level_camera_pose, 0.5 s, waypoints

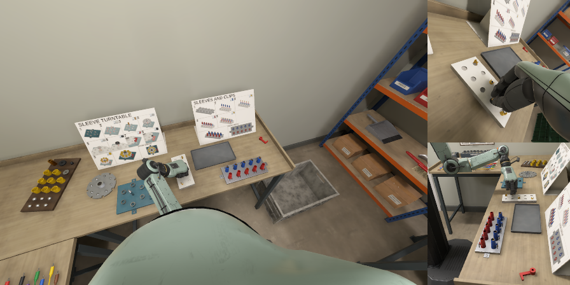R -193 836 419, 0 100 0, 77 0 64, 0, tips 19 48 148, 31 63 150, 8 65 149, -13 49 74. Base. Head -17 52. Camera 884, 0 79 62, 100 0 0
R452709355500600500577500564000t500500500i500500500m500500500r500500500 B500500500 E500500

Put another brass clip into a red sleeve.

R467689357499600493560506580000t501504499i499497499m500499500r500500501
